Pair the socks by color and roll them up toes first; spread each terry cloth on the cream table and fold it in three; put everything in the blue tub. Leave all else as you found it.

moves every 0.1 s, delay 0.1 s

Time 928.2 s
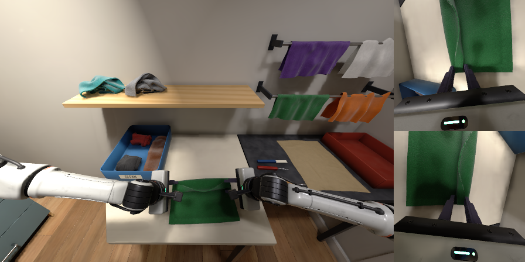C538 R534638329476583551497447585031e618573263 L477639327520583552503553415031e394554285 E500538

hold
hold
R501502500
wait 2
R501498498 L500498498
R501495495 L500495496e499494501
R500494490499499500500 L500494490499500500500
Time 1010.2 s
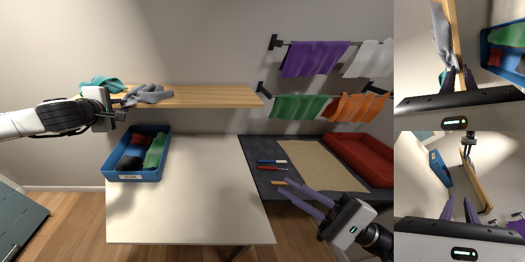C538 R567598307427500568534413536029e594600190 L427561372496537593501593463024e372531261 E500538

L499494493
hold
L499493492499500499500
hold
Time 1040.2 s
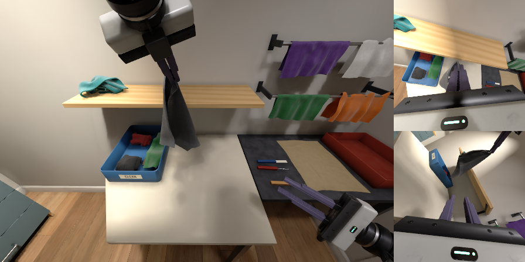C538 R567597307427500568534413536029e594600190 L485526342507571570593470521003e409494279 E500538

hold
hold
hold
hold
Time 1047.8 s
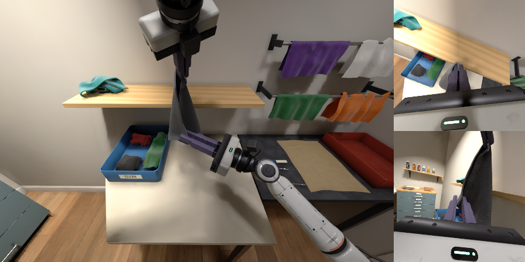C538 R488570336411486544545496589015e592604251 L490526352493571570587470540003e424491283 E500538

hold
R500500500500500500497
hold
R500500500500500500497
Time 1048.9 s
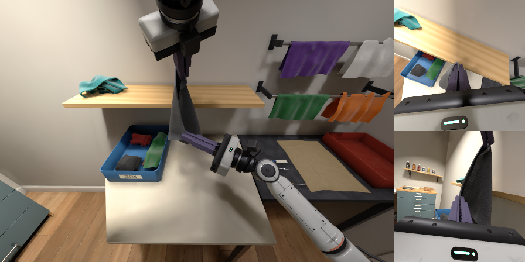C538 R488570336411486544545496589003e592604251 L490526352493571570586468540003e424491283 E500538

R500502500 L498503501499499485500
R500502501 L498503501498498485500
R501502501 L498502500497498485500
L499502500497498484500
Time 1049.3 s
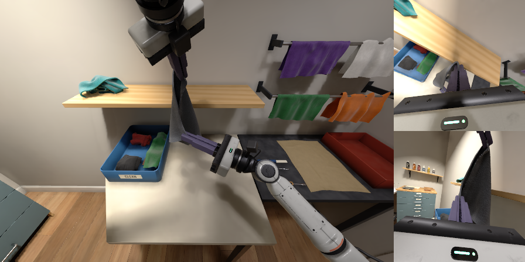C538 R488571337411486544545496589003e592604251 L489527352507573568577453543003e415496283 E500538

R501501500500500499500 L499502500497497484500
R501502500 L498502500496497485500
L498502501495497485500e484509497
R501501501 L499503501495497485500
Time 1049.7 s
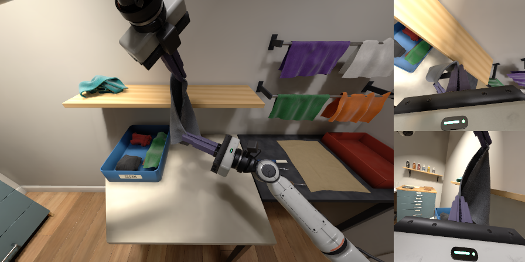C538 R489571337411487544545496589003e592604251 L489528352521573565563439548003e407501283 E500538

R501501501500500499500 L499502500495497485500
R501502501 L499502500495497486500
R501501500500500499500 L498502501494497486500
R501501500 L499503500494497485500
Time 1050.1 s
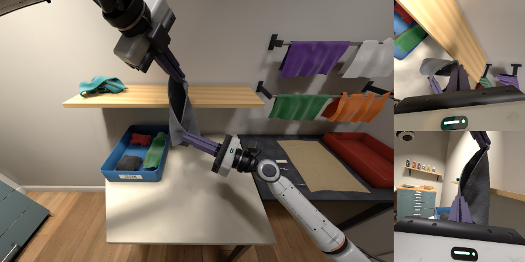C538 R489572337411488544545495589003e593604251 L488529352534572561545431556003e400506282 E500538

R501501501500500499500 L499502500494497485500
R501501501 L499503500494497486500
R501501501500500499500 L499502501493496486500
R502502501 L499502500493496486500
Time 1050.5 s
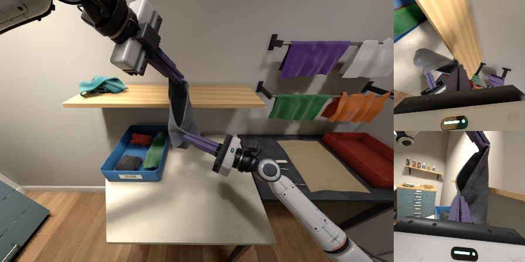C538 R490572337411489544544495589003e593604251 L487530353547568556527428564003e395512281 E500538

R502502500500499499500 L498502500494497486500
L498503500494497486500
R501501501500500499500 L498503501493497486500
R502501501 L499502500493497486500
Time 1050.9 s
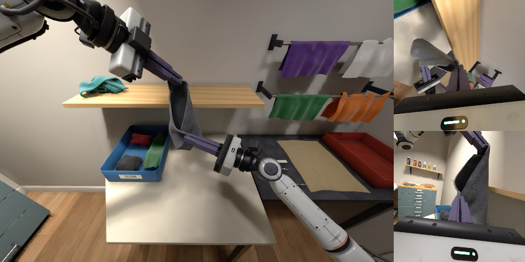C538 R490573337410490543544494590003e594603251 L487531353558562552508432573003e389519279 E500538

R502501501500500499500 L499502500493497486500
R502501501500500498500 L499503500493497486500
R502501501 L499503500492497486500
R502501501500500499500 L498503501492497486500
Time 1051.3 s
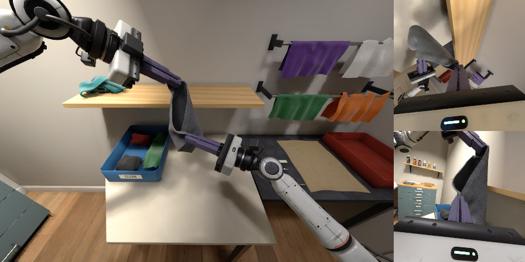C538 R491573338410492543544493590003e595602252 L486532353569554549491440580003e385525277 E500538

R502501501500500499500 L498502501493497487500
R502500501500499498500 L499502500492496487500
R502500500500499498500 L499503499491496487500
R503501500500500498500 L499503500492496487500
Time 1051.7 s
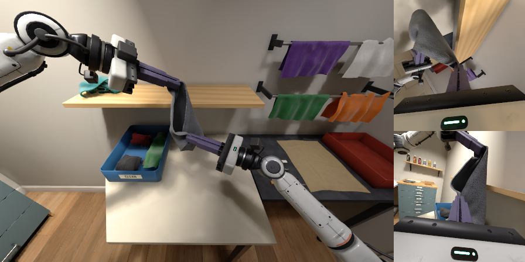C538 R492574338410494543543492590003e596601253 L486533353576545546476454585003e382530275 E500538

R503501501500500498500 L499503500492496487500
R503501501 L498502500491496487500
R503501501500500498500 L499502500492497488500
L500501500495498493500
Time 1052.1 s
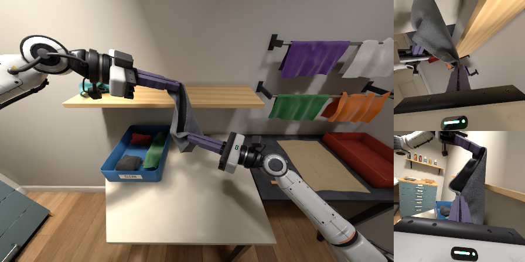C538 R493574339410496542543492590003e598600253 L485535353582535546463471588003e379535272 E500538

hold
L500500500
hold
hold
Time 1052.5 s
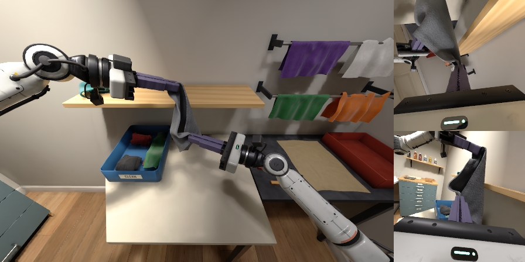C538 R494574339410498543543491590003e598600253 L485535353583532546460477589003e378537272 E500538

R502500501500499499500 L499502500496498494500
R503501501500499498500 L499503501492496489500
R503501501500499498500 L498503501490496488500
R503501501500500498500 L499503500490496488500
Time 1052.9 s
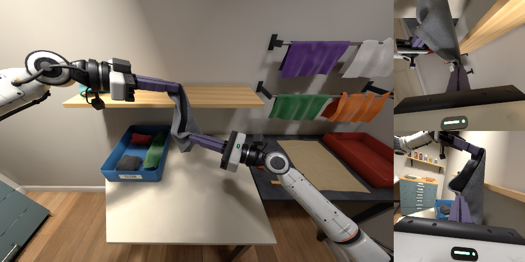C538 R494574339409499542542491590003e599599254 L485536353584528547456486589003e377538270 E500538

R504501501500500497500 L499503500490495488500
R504501501 L499503500490495488500
R504500501500499498500 L499503500490496488500
R504500501500499497500 L499502500490496489500
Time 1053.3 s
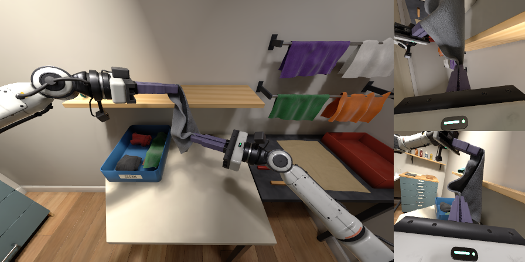C538 R496575339409502542541489591003e601597255 L484537353585520549449508586003e376541268 E500538

R504501501500500497500 L498502500490495489500e496498494
R504501501500500497500 L499502500490495489500
R505501501500499497500 L499503500489495489500e496492495
R505501502500499497500 L499504500489495490500
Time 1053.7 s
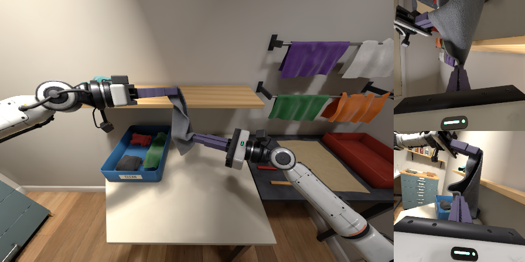C538 R498575340409506541540488591003e602596256 L484538353584513552446530579003e374542266 E500538

R505500502500500497500 L499503500489495490500
R504500501500500497500 L499503500489495490500
R504500501500499497500 L499503500489495491500
R505500502500499496500 L498504501488495491500
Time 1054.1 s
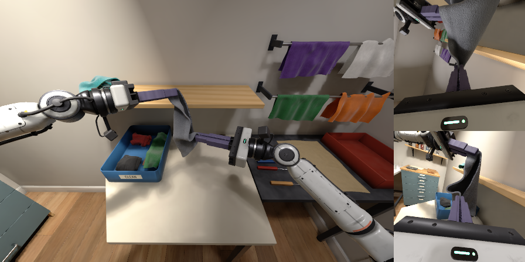C538 R500576341409510540539486591003e604593257 L483540353582509557447551568003e373535264 E500538

R506500502500499496500 L499504500488495491500
R505500502500499496500 L499504500488494491500
R506499502500500496500 L499504500488494492500
R506500502500500496500 L499505501488495492500
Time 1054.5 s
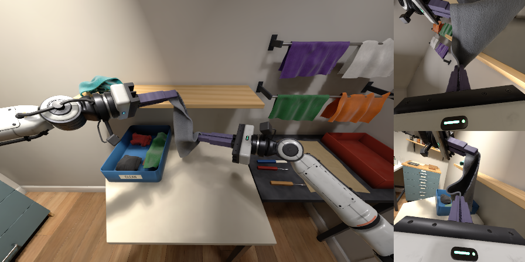C538 R502576341409516539537484592003e606591259 L483542353578509562451569553003e373528263 E500538

R506500502500499496500 L499505500488495492500
R507499503500499495500 L499504500487494492500
R507499503500499494500 L499504501487494493500
R507500503500499494500 L499505501487495493500
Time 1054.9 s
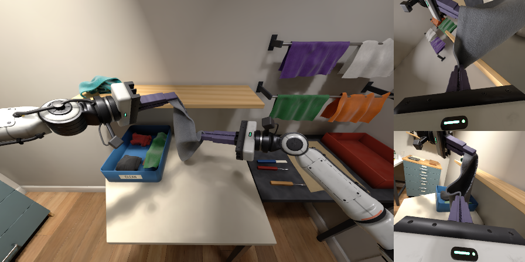C538 R505576342410522538535482592003e608587260 L482544353574512566456583534003e374523263 E500538

R508500503500499495500 L498506501487495493500
R508499503500499495500 L499505500487494493500
R508499503500499494500 L499505500486494494500
R508499503500499493500 L499506500486495494500
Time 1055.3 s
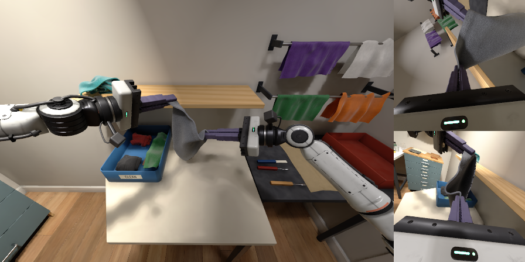C538 R508575344412529537532480592003e610584263 L481546354570517569464592513003e376519263 E500538

R508499504500499493500 L499506501486495494500
R508499504500499493500 L499506501486494495500e505489501
R509499504500499493500 L499506501486494496500
R509498504500499493500 L500507500486495496500
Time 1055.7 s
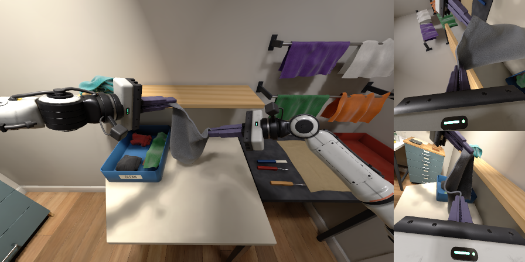C538 R512575345415538536529477593003e611579266 L481548354566527570472595490003e378513263 E500538

R508498503500499494500 L499506500488496496500e507487500
R506499502500499496500 L499504501492497497500
R503500502500499498500 L500502501496498499500
hold
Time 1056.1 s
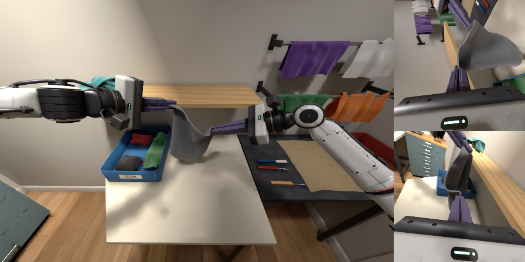C538 R516574347418546535526475593003e612575269 L481551354563535569478594473003e381507263 E500538

hold
hold
hold
hold
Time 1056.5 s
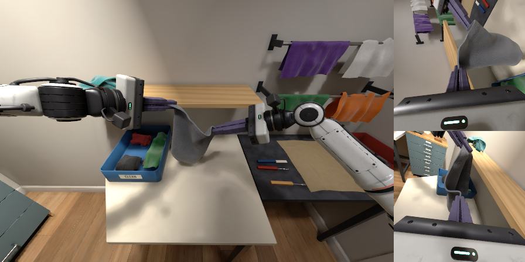C538 R516574347418546534525475593003e611575269 L481551354563536569478593472003e381506263 E500538

hold
hold
hold
hold
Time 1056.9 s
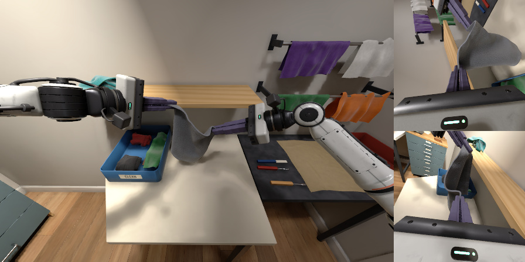C538 R516574347418546534525475593003e611575269 L481551354563536569478593472003e381506263 E500538

hold
hold
hold
hold
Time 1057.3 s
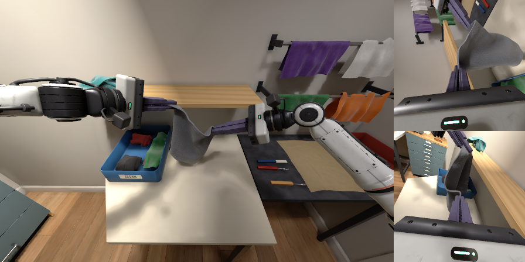C538 R516574347418546534525475593003e611575269 L481551354563536569478593472003e381506263 E500538

hold
hold
hold
hold
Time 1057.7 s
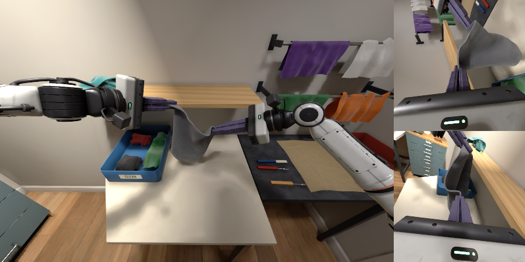C538 R516574347418546534525475593003e611575269 L481551354563536569478593472003e381506263 E500538

hold
hold
hold
hold
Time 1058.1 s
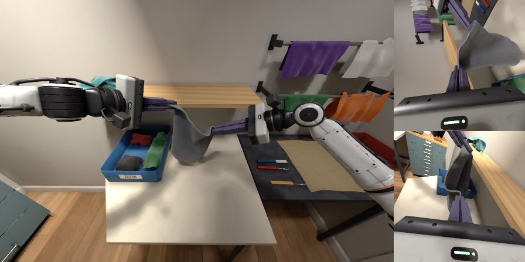C538 R516574347418546534525475593003e611575269 L481551354563536569478593472003e381506263 E500538

hold
hold
hold
hold
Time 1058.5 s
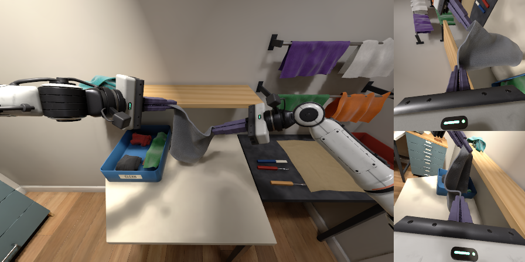C538 R516574347418546534525475593003e611575269 L481551354563536569478593472003e381506263 E500538

hold
hold
hold
hold
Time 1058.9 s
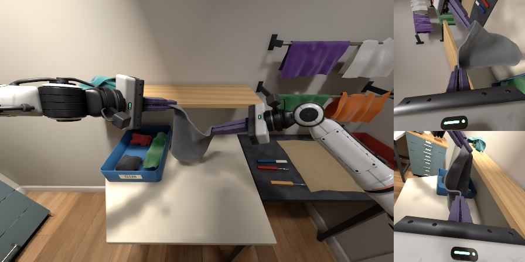C538 R516574347418546534525475593003e611575269 L481551354563536569478593472003e381506263 E500538

hold
hold
R502499500500500498500 L499502500496499499500
R504499501500499496500 L499504500492498499500
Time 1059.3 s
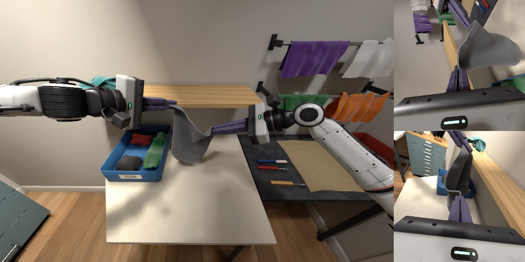C538 R516574347418546534525475593003e611575269 L481551354563536569478593472003e381506263 E500538

R506499503500499493500 L500506500489496499500e513479500
R508499504500499492500 L500508500487495498500e518475500
R508498504500499493500 L499508500488496499500e523471498
R507498503500499494500 L499505501491497500500e523473498
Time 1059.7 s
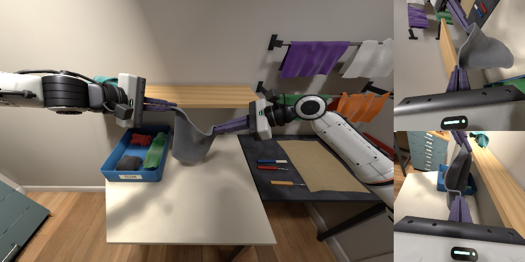C538 R518574348422553534522473594003e611572272 L480554354560545566482588456003e387498263 E500538

R506499503500499495500 L499504502492496500500e517482500
R506499503500499494500 L499506502491496500500e507496504
R507498504500499493500 L500509501487496500500e496512509
R508498505500499491500 L500510500485496499500e492520513
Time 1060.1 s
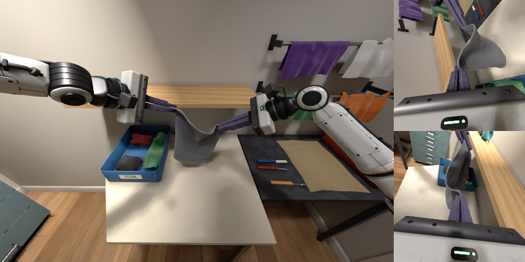C538 R521573350427560532518471594003e611568275 L480556355556554563485582444003e393490263 E500538

R509498506499498491500 L500511500485495499500e494520515
R509498506499498491500 L500511501485495500500e498518516
R509498506500499491500 L500511502484495500500e502515515
R509497505500499491500 L500511501484496500500e507510515
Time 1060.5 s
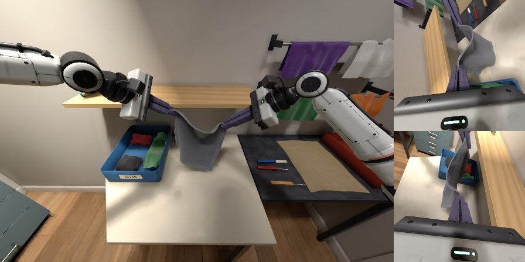C538 R525572352434569530512470595003e609562279 L480561356553567553489567426003e391499270 E500538

R508497505500499490500 L500511501485496500500
R509497506500499490500 L500512502485495501500
R510497506500498490500 L500513502485495501500
R511497506500498491500 L500512502486496501500
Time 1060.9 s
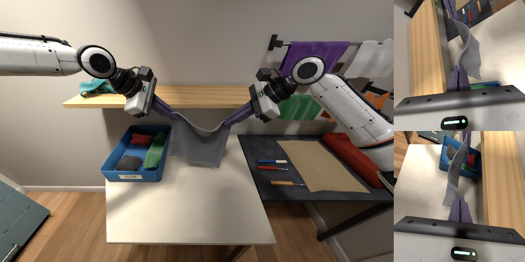C538 R529571354445578529506469595003e606557284 L480566356549578539494547412003e396502276 E500538

R510497504500499493500 L500509502489497501500
R507498502500499495500 L500506501493498500500
R503499501 L500502500497499500500
hold
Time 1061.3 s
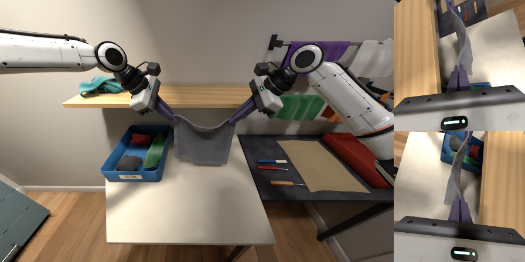C538 R533570356453584528501469595003e604552286 L480570357547584527498532405003e400504281 E500538

hold
hold
hold
hold
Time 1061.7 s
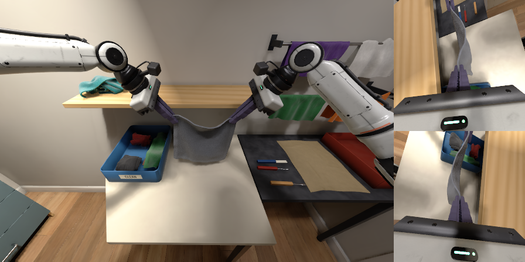C538 R533570356454584528501469595003e604552287 L480570357546584527498531405003e401504281 E500538

hold
hold
hold
hold
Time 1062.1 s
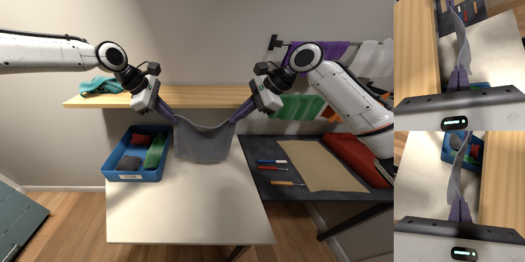C538 R533570356454584528501469595003e604552286 L480570357546584527498531405003e401504281 E500538

hold
hold
hold
hold
